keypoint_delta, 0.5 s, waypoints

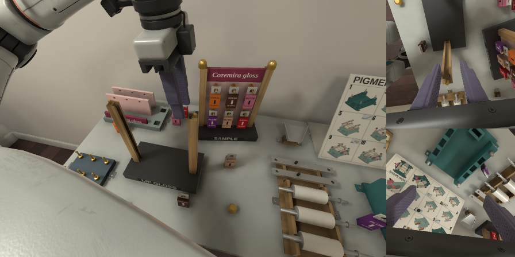R 630 228 85, -4 94 34, -95 7 -29, 128. L -26 256 289, 12 99 -3, 22 0 97, 36. Base. Head 28 49. Camera 557, 0 75 66, 100 0 0

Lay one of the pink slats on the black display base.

R500500500 L403572621475502506475502506 B500500500
